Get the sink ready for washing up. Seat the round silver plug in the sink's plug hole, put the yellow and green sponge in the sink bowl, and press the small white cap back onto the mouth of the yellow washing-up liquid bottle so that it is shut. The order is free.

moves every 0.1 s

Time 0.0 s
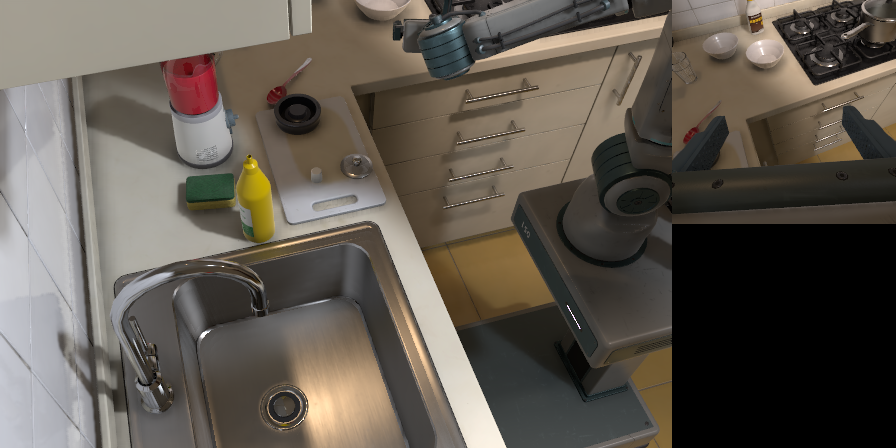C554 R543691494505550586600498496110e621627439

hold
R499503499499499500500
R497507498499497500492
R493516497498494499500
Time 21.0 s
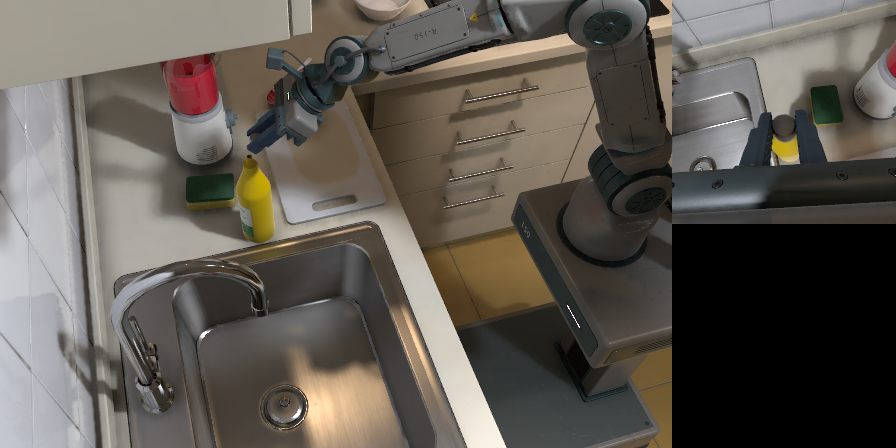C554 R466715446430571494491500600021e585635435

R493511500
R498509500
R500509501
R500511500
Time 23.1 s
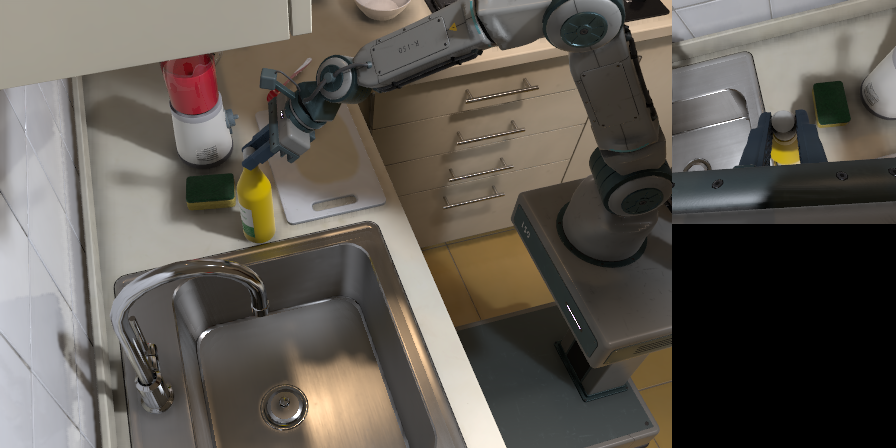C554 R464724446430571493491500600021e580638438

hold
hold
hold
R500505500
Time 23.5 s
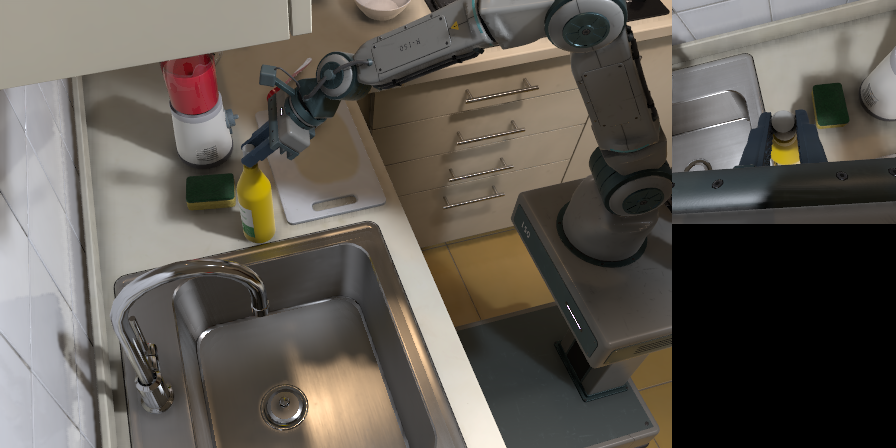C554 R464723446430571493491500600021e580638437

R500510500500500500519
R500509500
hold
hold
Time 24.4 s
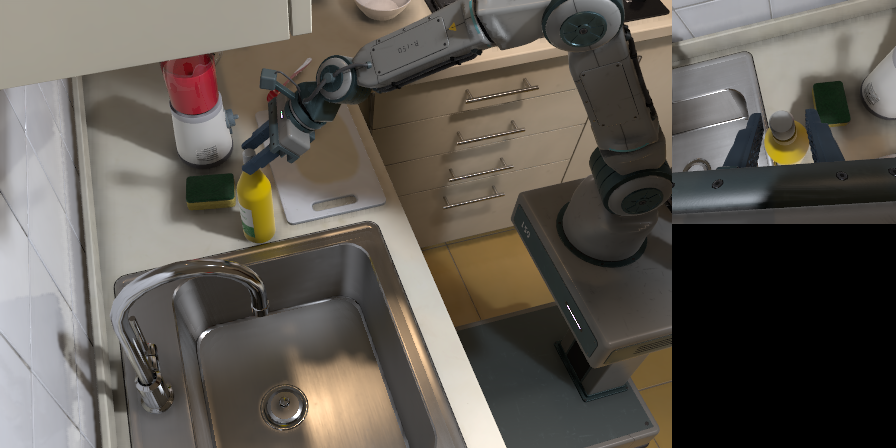C554 R464724446430571493491500600040e580638438

R501478500
R501480500
R501486500
R500493501
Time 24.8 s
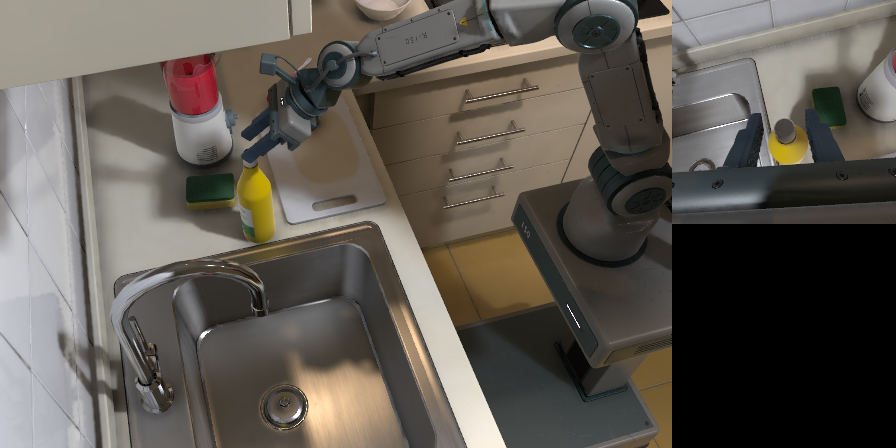C554 R464716446430571494491500600040e583636435

hold
R500500500
R500500500500500500460
hold
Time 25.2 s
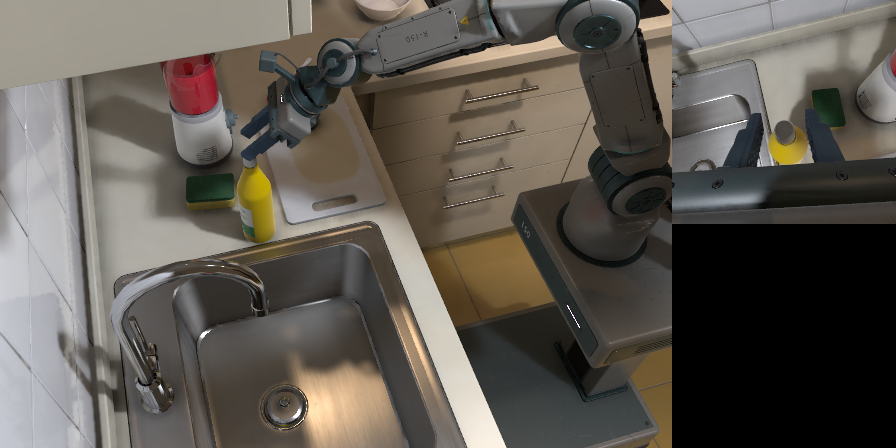C554 R464716446430571493491500600032e583636435

hold
hold
R500501500
R500504500
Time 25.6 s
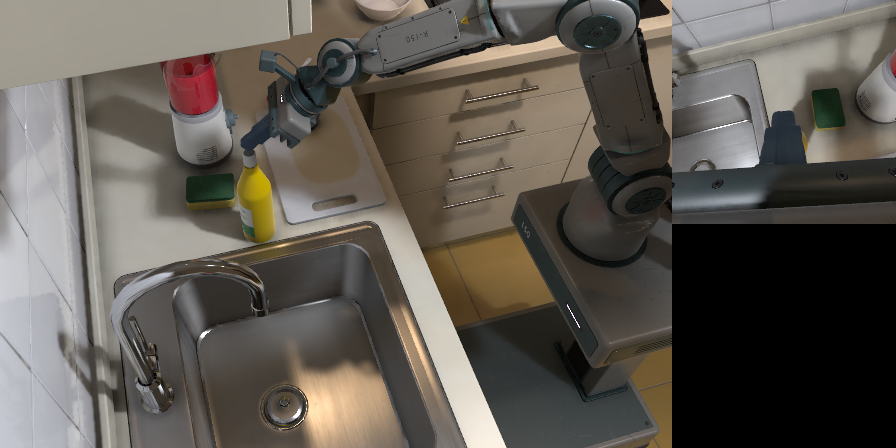C554 R464716446430571493491500600000e583636435

R500508500
R498511500
R497513499
R496515500
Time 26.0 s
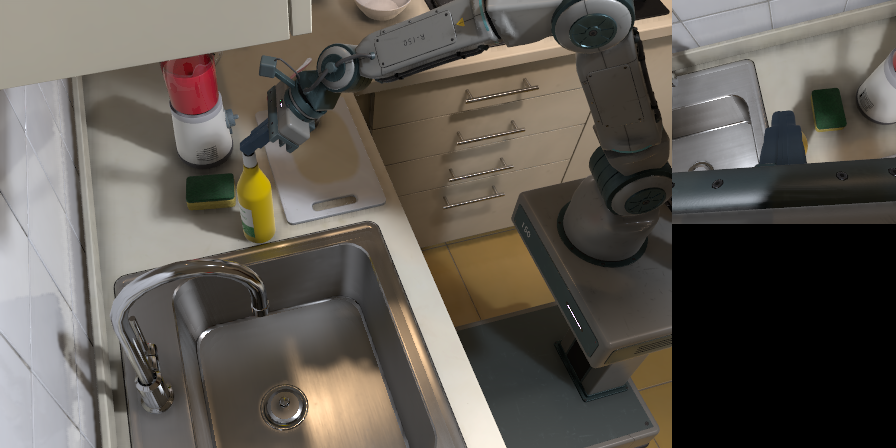C554 R463718447429570494491500600000e582637436

R496519499
R495524499
R495528498
R497529499
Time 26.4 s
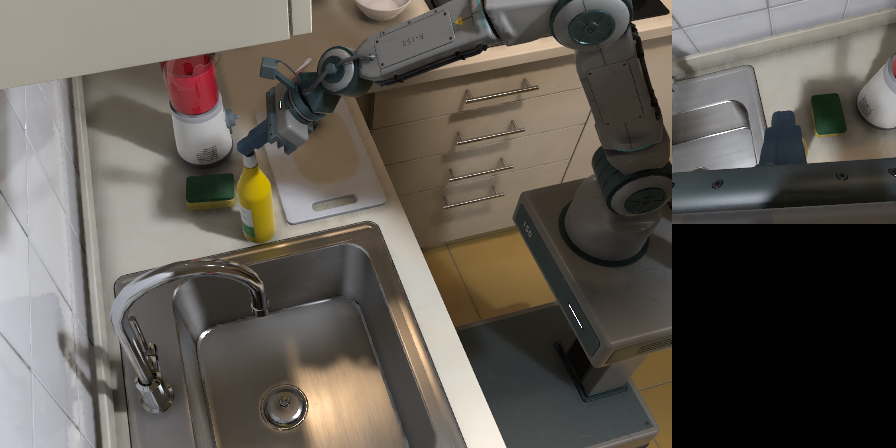C554 R462718447426567494492500600000e581637438

hold
hold
hold
R500522498
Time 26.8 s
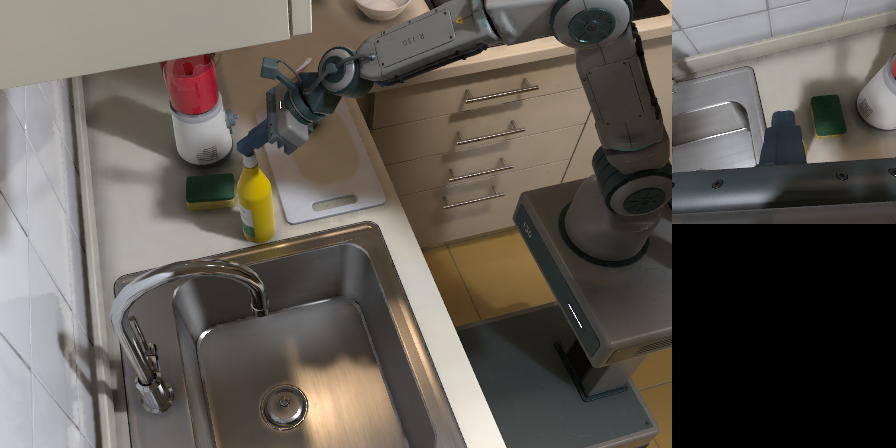C554 R462718447426567494492500600000e581637439

R503514498
R504508498
R504502499
R503496500
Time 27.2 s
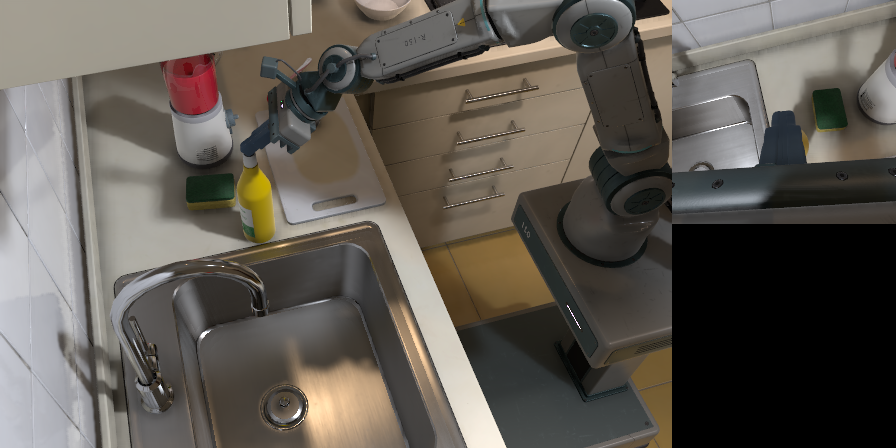C554 R464718446429570493491500600000e582637436

R502491501501500498540
R501491500
R501495500500500500500
hold
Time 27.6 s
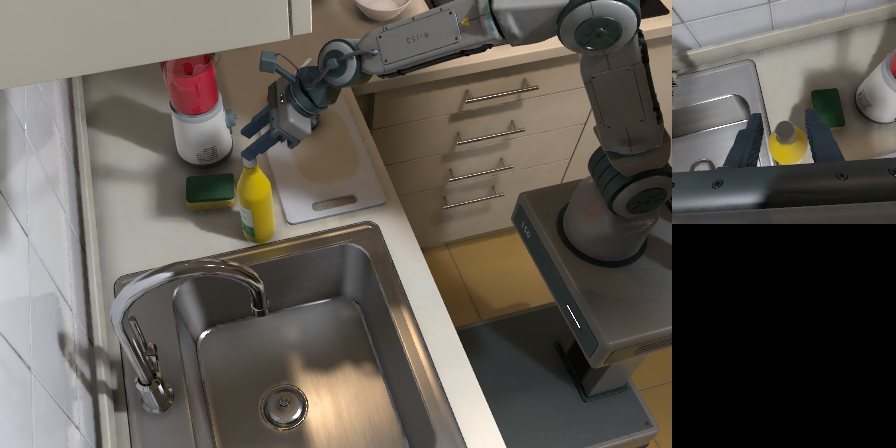C554 R464715446430571494491500600040e583636435

R500501501
R500504500
R499508500
R498513500
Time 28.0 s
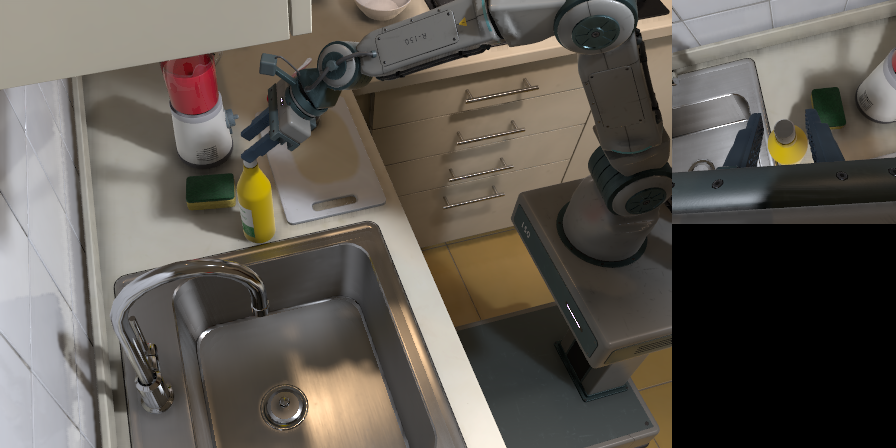C554 R464717447430571494491500600040e583636435

R498515500
R499514499
R500510500
R500506500
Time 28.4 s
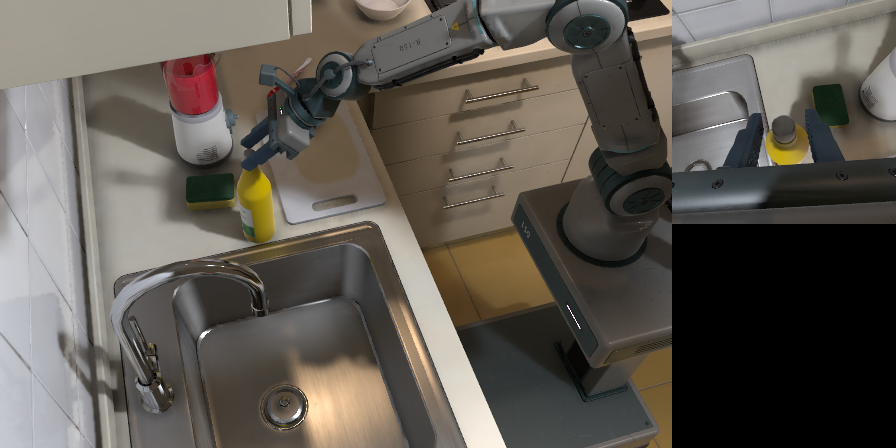C554 R463722446430571494491500600040e581638437

hold
hold
R500500500500500500460
hold
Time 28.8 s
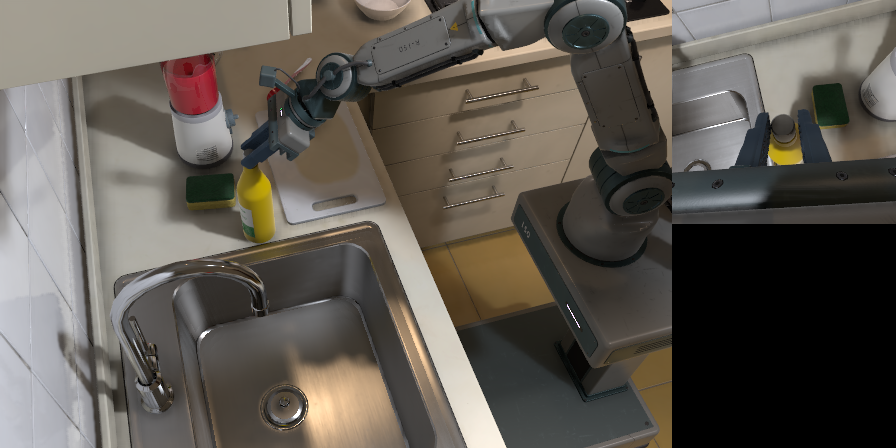C554 R463723446430571494491500600021e580638437

hold
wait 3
R501498500
R502496500
hold
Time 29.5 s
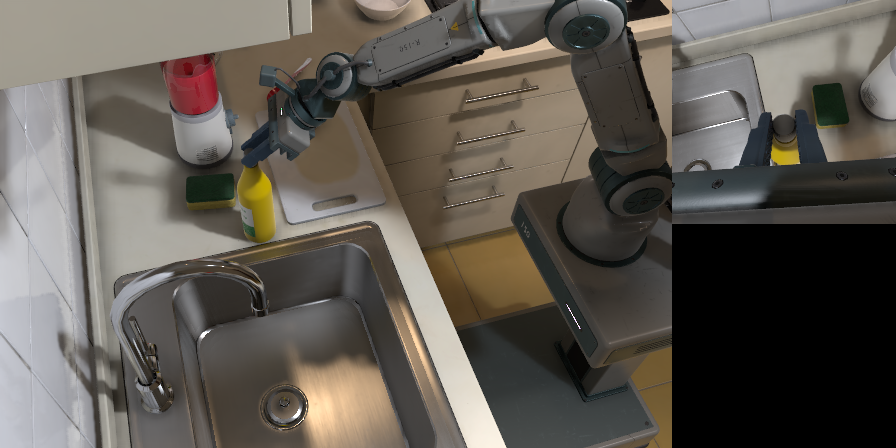C554 R464722446430571494491500600021e581638437

hold
hold
R500502500
R500504500500500500539
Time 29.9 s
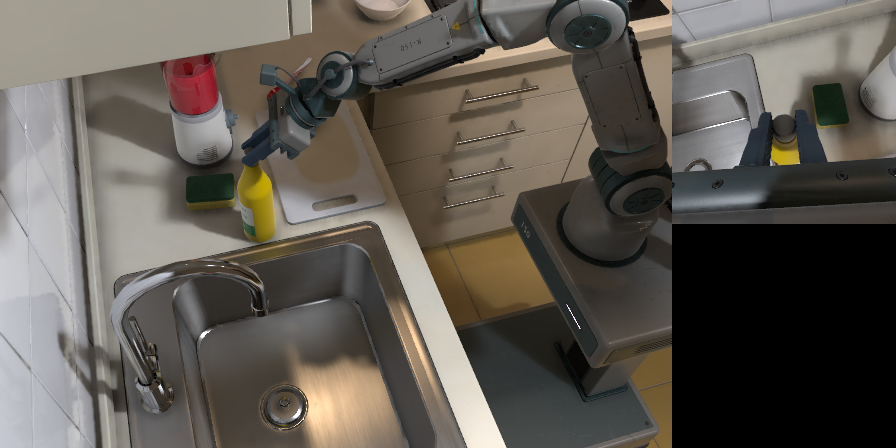C554 R464722446430571494491500600021e581637437

R500504500
hold
hold
hold
hold
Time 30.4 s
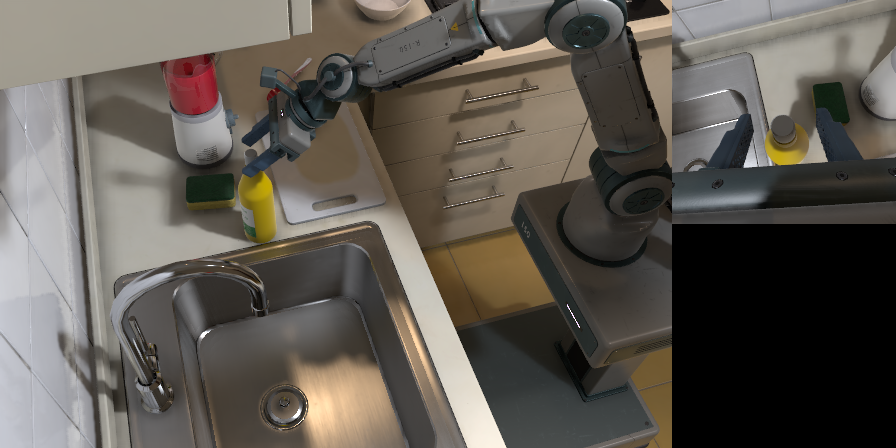C554 R464723446430571494491500600060e580638437

R505497501
R511494501
R522486502
R528480504
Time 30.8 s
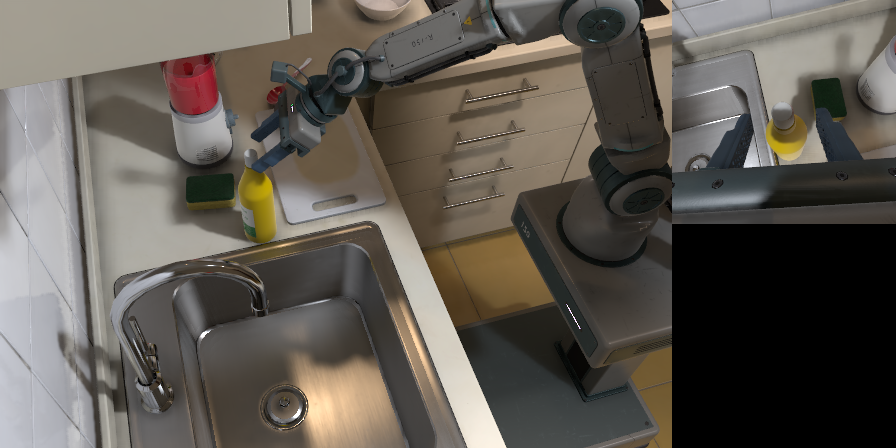C554 R469720447430571494491500600060e585636437

R517476511500498500500
R497476517500496499500
R472483521500495499500
R458492520501495498504e464517508
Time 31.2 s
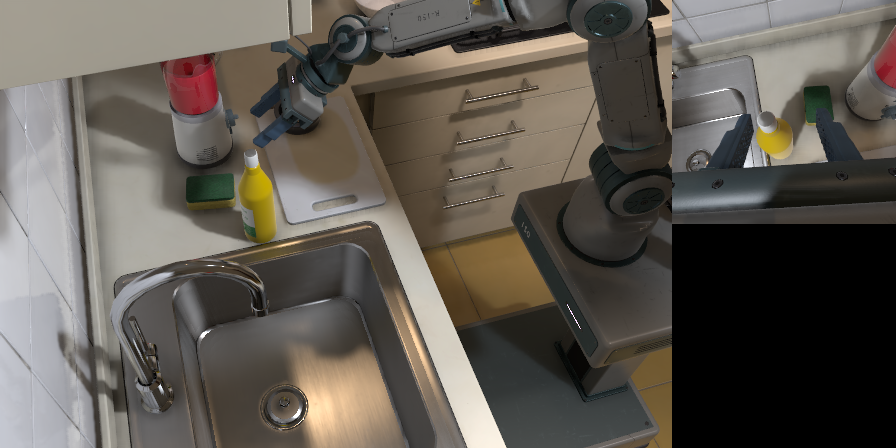C554 R466711453431571490486500599060e587634438

R453504520501495499500
R455515521500494499506
R464530521500494499500
R474541519500495499508
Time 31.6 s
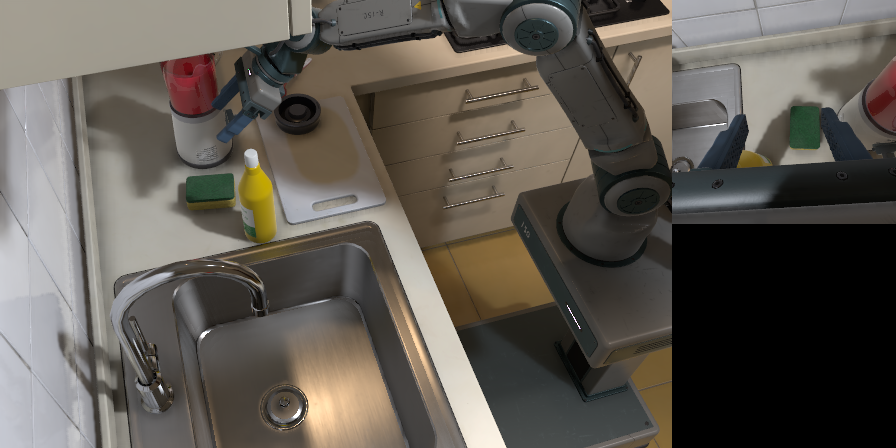C554 R450719462434573485478500598078e570645444

R485549515500495499500
R493552513500496500506
R496554512500496500500
R496554510500496500503
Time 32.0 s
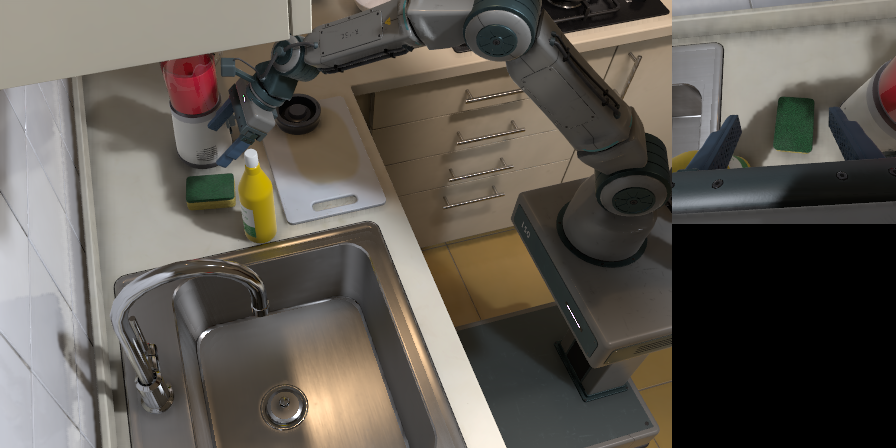C554 R447740467435574481472500596087e560654452

R494549507
R493543503500498499500
R494530500
R495519499
